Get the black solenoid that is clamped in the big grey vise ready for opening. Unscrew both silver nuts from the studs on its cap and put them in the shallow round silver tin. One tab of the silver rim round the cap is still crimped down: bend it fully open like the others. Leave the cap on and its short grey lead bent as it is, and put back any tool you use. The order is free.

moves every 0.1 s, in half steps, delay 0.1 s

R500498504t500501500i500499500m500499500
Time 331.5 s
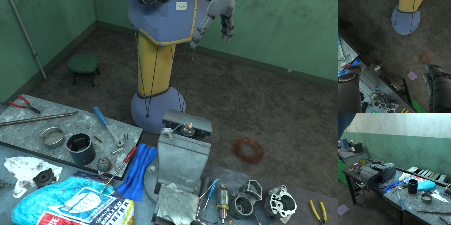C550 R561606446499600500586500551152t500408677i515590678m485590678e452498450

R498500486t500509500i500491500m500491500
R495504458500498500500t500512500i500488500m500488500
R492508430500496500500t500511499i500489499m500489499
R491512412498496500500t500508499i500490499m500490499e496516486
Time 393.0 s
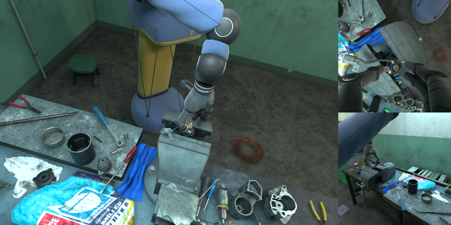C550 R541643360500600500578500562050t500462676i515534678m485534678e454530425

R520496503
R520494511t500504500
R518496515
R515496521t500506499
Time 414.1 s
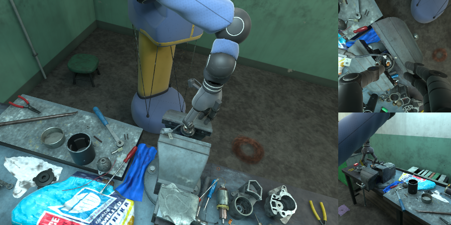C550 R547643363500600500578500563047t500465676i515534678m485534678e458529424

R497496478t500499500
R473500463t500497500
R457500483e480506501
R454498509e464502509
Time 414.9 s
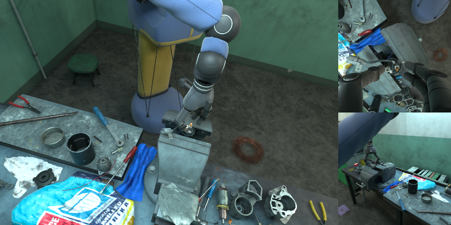C550 R540642361500600500579500562048t500463676i515534678m485534678e453529426

R520500497t500502500
R520498503
R520496511t500504500
R520494515t500505500
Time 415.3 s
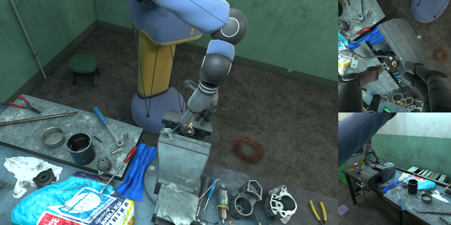C550 R543642360500600500579500562052t500460677i515534678m485534678e457529425

R515496521t500507499
R513496524t500510499
R515496519t500511498
R514496508t500510498
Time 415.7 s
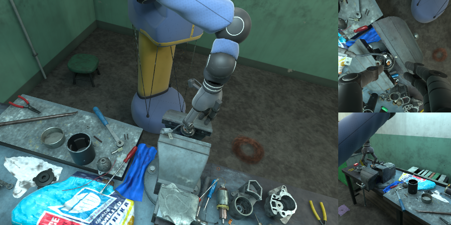C550 R547642362500600500578500563048t500463677i515534678m485534678e458529424

R497496480t500500499
R473500463t500497500e504506494
R455500481t500496501
R452496506
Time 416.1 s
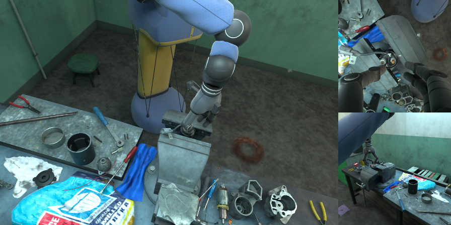C550 R544642358500600500579500562046t500466676i515534678m485534678e459529424

R467494515
R492494510
hold
hold
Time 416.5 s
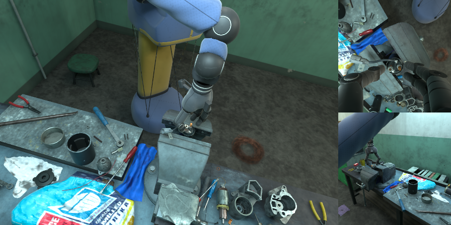C550 R538642359500600500579500562047t500464677i515534678m485534678e453529425

hold
hold
R504496512
R509496516
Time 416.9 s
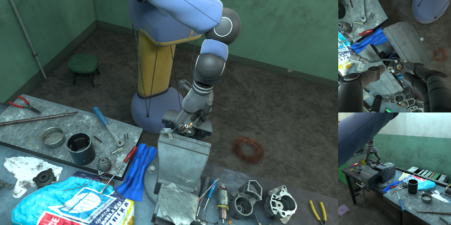C550 R538642359500600500579500562047t500464677i515534678m485534678e453529425

R516496509
R518496499
R520496499
R522496503
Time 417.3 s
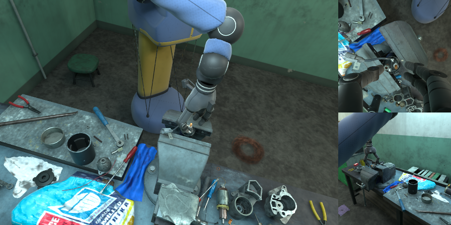C550 R541642360500600500579500562050t500462677i515534678m485534678e455529425

R520496511t500503499
R517494517t500504499
R513494520t500506499
R513496524t500509498
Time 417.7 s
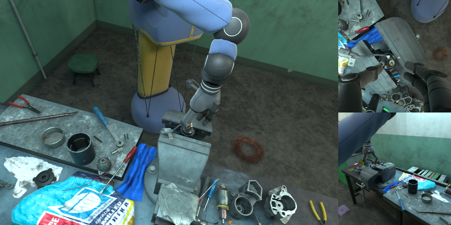C550 R545642361500600500578500562054t500458677i515534678m485534678e458529424

R513496518t500510498
R514494504t500506499e520502495
R497496478t500500501e518504495
R475498463t500497501e504508494
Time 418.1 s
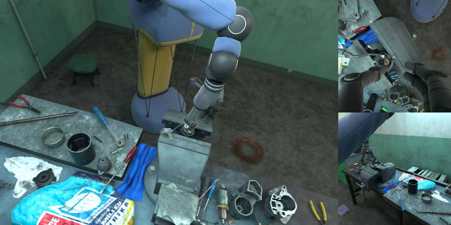C550 R548642362500600500578500562044t500468675i515534678m485534678e459529424

R457500481e478510499
R452498508
R471494525
R499492522
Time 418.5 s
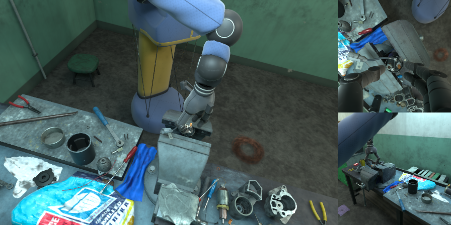C550 R539642359500600500579500562047t500465676i515534678m485534678e454529425

R518496509
R522498499
R520498499
R520498503
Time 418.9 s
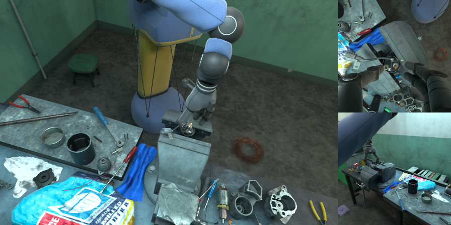C550 R542642360500600500579500562051t500461677i515534678m485534678e455529425

R520496511t500504499
R517496517t500505499
R515496521t500507499
R513496524t500509499
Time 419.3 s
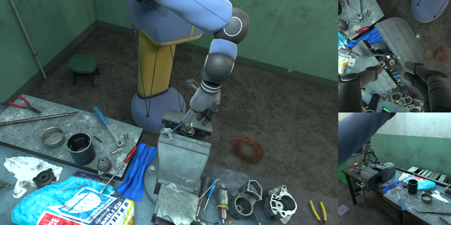C550 R545642361500600499578501562054t500458677i515534678m485534678e458529424

R513496518t500510499
R514494502
R497496478t500499500e518504495
R473500463t500497500e504506496
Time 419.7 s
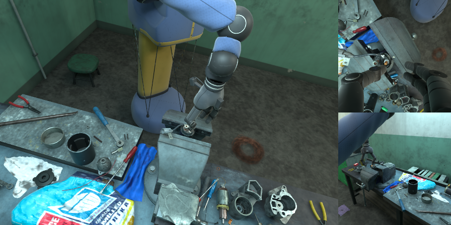C550 R548642362500600500578500562044t500468676i515534678m485534678e459529424

R457498483
R452496508
R471494523
R499494522
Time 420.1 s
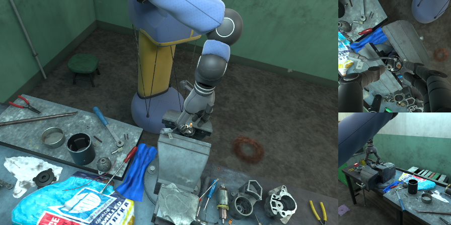C550 R539642359500600500579500562047t500464676i515534678m485534678e454529425

R518496511
R522498499
R522498497
R520498503
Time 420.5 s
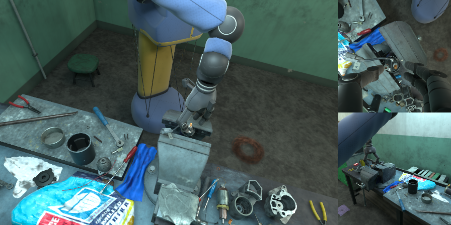C550 R542642360500600500579500562051t500461677i515534678m485534678e455529425

R520496511t500504500
R517496517t500505500
R515496521t500507499
R511496524t500509498
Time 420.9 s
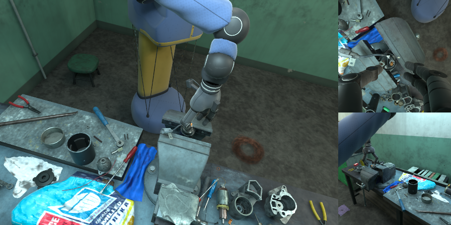C550 R545642361500600499578501562054t500458678i515534678m485534678e458529424

R513496518t500511498e512500496
R514494502t500504499
R499496478t500499500
R475500463t500497501
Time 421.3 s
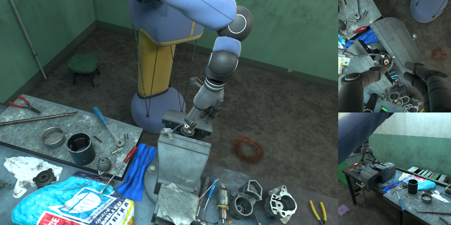C550 R548642362500600500578500562044t500468676i515534678m485534678e460528425

R457500483t500497501
R452496510
R471494523
R499494522t500499500
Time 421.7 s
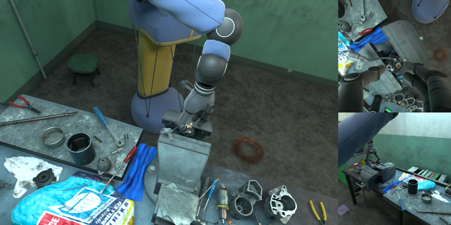C550 R539642359500600500579500562047t500465677i515534678m485534678e454530425

R518498509
R522498497e526500493
R520498497e526498495
R520496505t500503499
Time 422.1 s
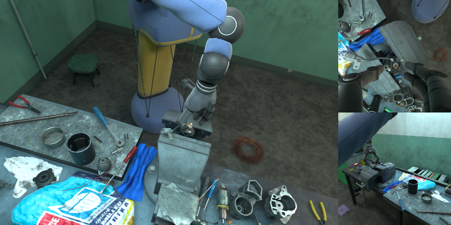C550 R542642360500600500579500562050t500461677i515534678m485534678e455529425

R518494511t500504499
R515496517
R513496520t500507499
R511496524t500509499
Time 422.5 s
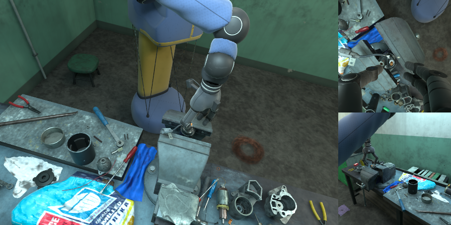C550 R545642361500600499578500562054t500458677i515534678m485534678e458528425

R513496518t500510499
R514496504
R497498478t500499500
R475498463t500497500
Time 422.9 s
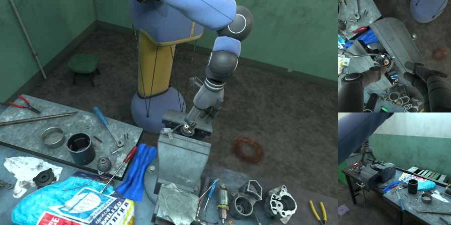C550 R548642362500600500578500562044t500468676i515534678m485534678e459528425

R457498483
R452496510e462502509
R471494523t500499500
R501494522
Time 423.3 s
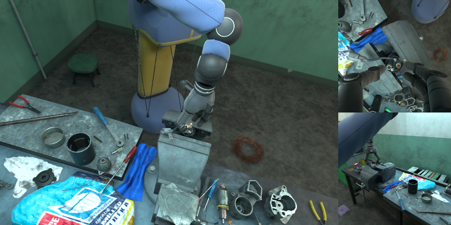C550 R539642359500600500579500562047t500465676i515534678m485534678e454529425

R518498509
R520500497
R520498497
R520498503t500504500
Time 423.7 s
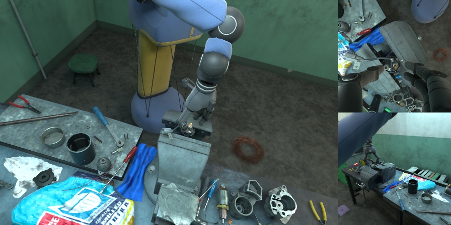C550 R542642360500600500579500562051t500461677i515534678m485534678e455529425

R520496511
R517496517t500505499
R513496522t500507499
R509496524t500509499
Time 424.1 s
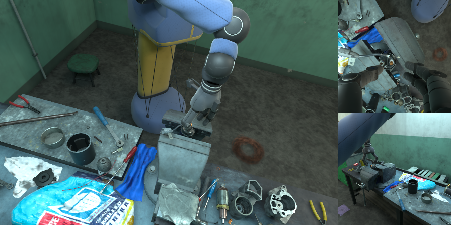C550 R546642361500600499578500562053t500459677i515534678m485534678e458529425

R511496518
R514496500
R499498476t500498500
R475500463t500497500e504506494
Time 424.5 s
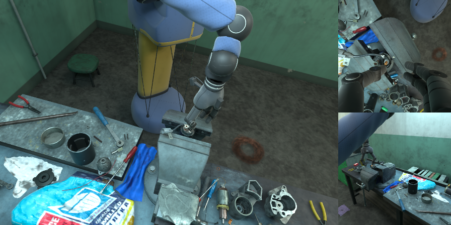C550 R548642362500600500578500562044t500468676i515534678m485534678e459529424

R457498483t500497500
R452496508t500498500
R465494517
hold
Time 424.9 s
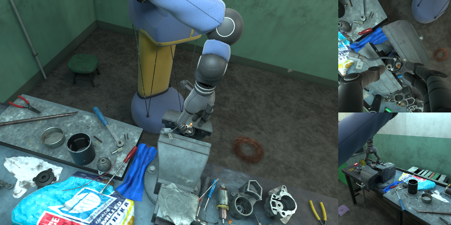C550 R539642359500600500579500562047t500464676i515534678m485534678e454529425

R504498504
hold
hold
hold
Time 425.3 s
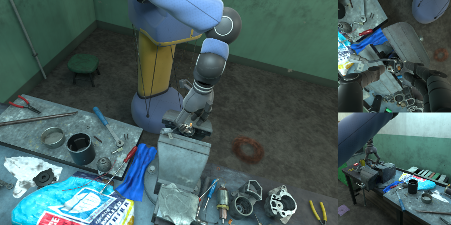C550 R539642359500600500579500562048t500464676i515534678m485534678e453529425

R498496504
hold
hold
hold
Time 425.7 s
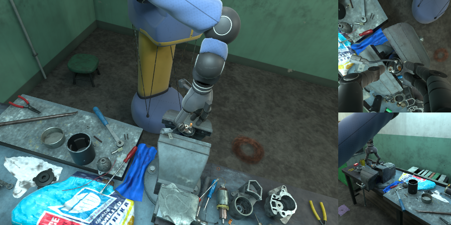C550 R538642359500600500579500562048t500464676i515534678m485534678e453529426

hold
R500480502
R498466502t500504500i500496500m500496500
R490468496t500512500i500489500m500488500
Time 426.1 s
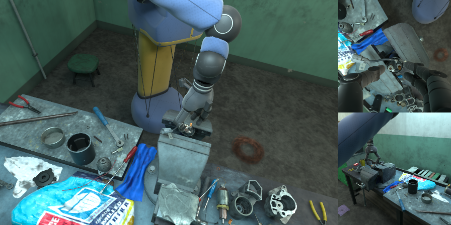C550 R538640359500600500579500562047t500464676i515534678m485534678e453529426

R480482489i500489500
R484496491t500512500i500488500m500488500
Rt500501500i500499500m500499500
R502502502t500504499i500497499m500497499
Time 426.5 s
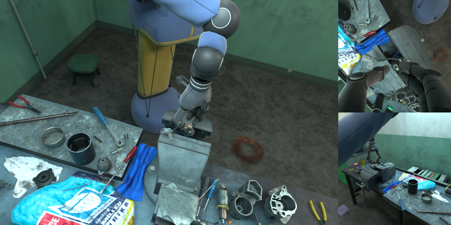C550 R535637357500600500579500562022t500478676i515522678m485522678e452528427

R502502504t500504500i500495500m500496500
R502506504t500503500i500497500m500497500
R500508504t500504498i500497499m500497499e506506496
R500510504t500499500i500501500m500501500
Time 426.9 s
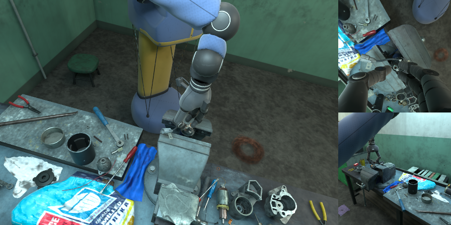C550 R535639357500600500579500562016t500480676i515519678m485519678e452528426

R502510502t500502500i500498500m500498500
R500510502t500500501i500499501m500499501
R500508502i500499500m500499500
Rt500504499i500497499m500497499
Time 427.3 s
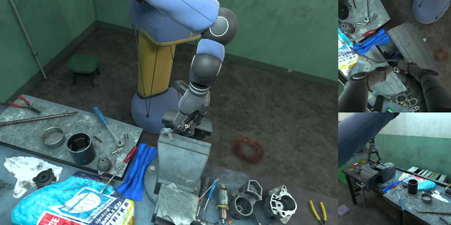C550 R535642357500600500579500562013t500482676i515518678m485518678e452529426

R502498504t500501500i500499500m500499500
Rt500503499i500498499m500498499
Rt500498501i500501501m500501501
hold
Ri500501501m500501501
R502498504
R504498504
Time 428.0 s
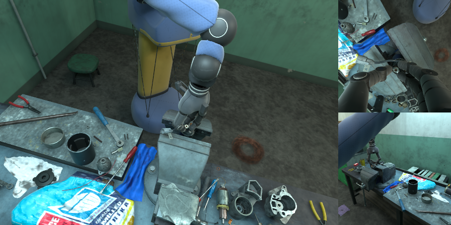C550 R535642357500600500579500562012t500482676i515517678m485517678e452530426

hold
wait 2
Rt500505500i500495500m500495500
hold
Rt500505500i500495500m500495500
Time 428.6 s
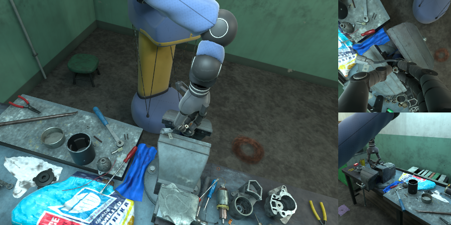C550 R536643357500600500579500562011t500483677i515517678m485516678e452530426

Rt500499500i500495500m500495500
Ri500495500m500495500
Ri500494500m500495500
Rt500505499i500498499m500499499
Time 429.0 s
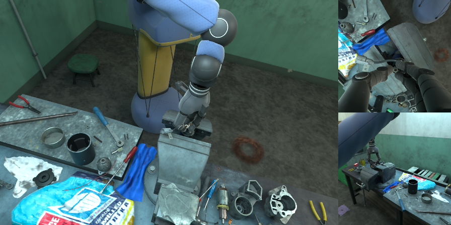C550 R536642357500600500579500562004t500484677i515512679m485510678e452530426

Rt500509497i500496497m500498498
hold
Rt500508497i500495498m500498499
hold
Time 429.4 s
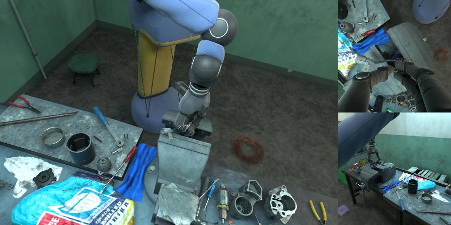C550 R536642357500600500579500562000t500486677i515510678m485508677e452530426

R502496504
R502492504
R502490504
R502486504
R502480504
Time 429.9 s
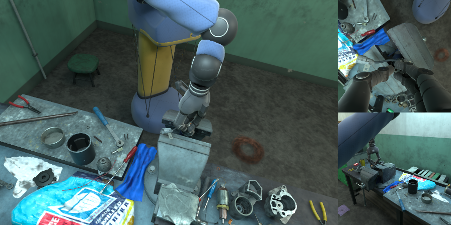C550 R536642357500600500579500562000t500488676i515509678m485508677e452529426

R500474502
R500466502
R500456502
R502462504e510486504
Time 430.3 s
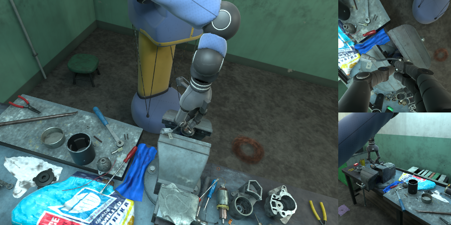C550 R536637357500600500579500562000t500488676i515509678m485508677e452528427

R502480504e510492500
hold
hold
hold
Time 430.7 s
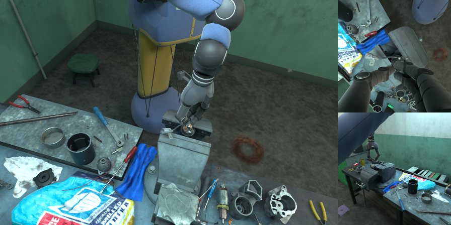C550 R536632357500600500579500562000t500488676i515509678m485508677e453525428

hold
hold
R502498504e502502494
Re502500492
Re502498492
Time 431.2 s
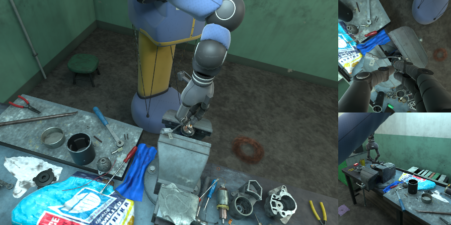C550 R536632357500600500579500562000t500488676i515509678m485508677e453525428

Re502498492
Re500496490
Re500494488
Re500492488
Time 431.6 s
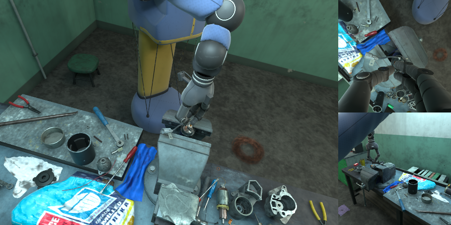C550 R536633357500600500579500562000t500488676i515509678m485508677e453523427

Re502490488
Re502488488
Re500488488
R500498504e500488486
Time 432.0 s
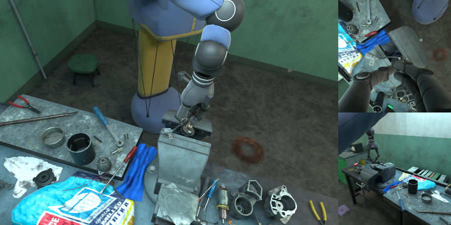C550 R536633357500600500579500562000t500488676i515509678m485508677e452519425

Re502486486
Re502484486
Re502486486
Re502486486
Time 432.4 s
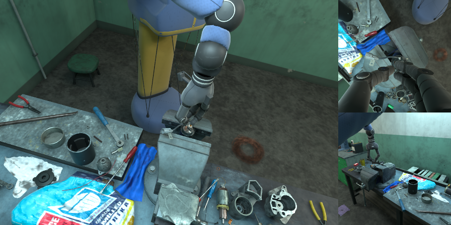C550 R536633357500600500579500562000t500488676i515509678m485508677e452515423

Re504486486
Re504486486
Re504486486
R500496502e504486486
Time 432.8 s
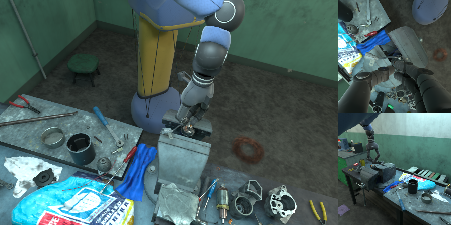C550 R536633357500600500579500562000t500488676i515509678m485508677e453510421

Re504486486
Re504486486
Re506484486
Re506484486
